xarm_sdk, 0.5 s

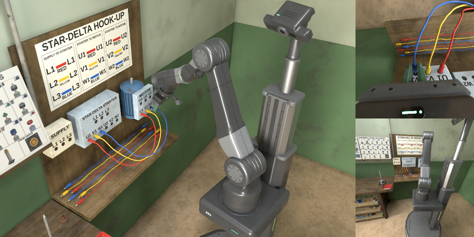R -41 -582 968, 7 -43 -90, 99 15 0, 12. Base. Camera 939 465 1903, -60 -56 -57, -68 73 0
arm.set_servo_cartesian([-40.9, -582.0, 968.2, -179.9, 25.9, 99.0])
arm.set_gripper_position(90)
base.move(0.0, 0.0, 0.0)

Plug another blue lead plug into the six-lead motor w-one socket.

arm.set_servo_cartesian([-37.2, -601.7, 969.1, -179.9, 26.0, 99.0])
arm.set_gripper_position(0)
base.move(0.0, 0.2, 0.0)
